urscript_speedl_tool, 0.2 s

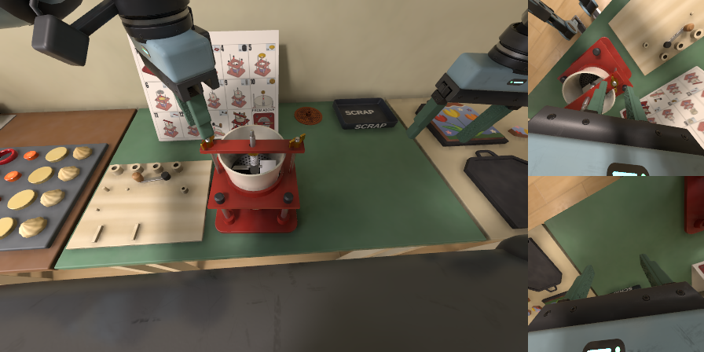R 326 228 248, 1 100 0, -99 1 11, 81. L -104 187 225, 1 100 -1, -66 1 75, 32. Base. Head -4 56. Camera 451, 0 83 55, 100 0 0

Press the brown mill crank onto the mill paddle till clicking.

speedl(in_tool([0.000, 0.000, 0.000, 0.00, 0.00, 0.00]), a=5) # right
rq_move(67) # right
speedl(in_tool([0.078, 0.140, 0.009, -0.01, -0.01, -0.75]), a=5) # left
rq_move(174) # left
set_base([0.000, 0.000, 0.00])
set_head([0.00, 0.00])
